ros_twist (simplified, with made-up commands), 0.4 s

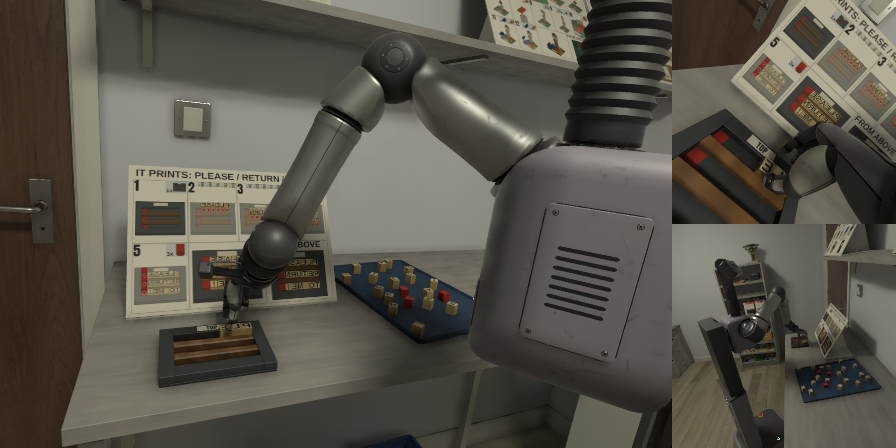R 522 -37 45, 15 10 -98, 78 -62 6, 15, tips 13 20 104, 13 59 106, 6 37 61, -8 34 55. Base. Camera 74 439 379, 46 -86 -23, -86 -49 10

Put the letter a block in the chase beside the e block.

twist: {linear: {x: -0.097, y: -0.202, z: 0.038}, angular: {x: 0.26, y: -0.24, z: -1.03}}
gripper: {position: 0.016}
thumb: {thumb_x: 0.000, thumb_y: 0.000, thumb_z: 0.000}
index: {index_x: 0.000, index_y: 0.000, index_z: 0.000}
middle: {middle_x: 0.000, middle_y: 0.000, middle_z: 0.000}
ring: {ring_x: 0.000, ring_y: 0.000, ring_z: 0.000}
cmd_vel: {linear: {x: 0.000, y: 0.000}, angular: {z: 0.000}}
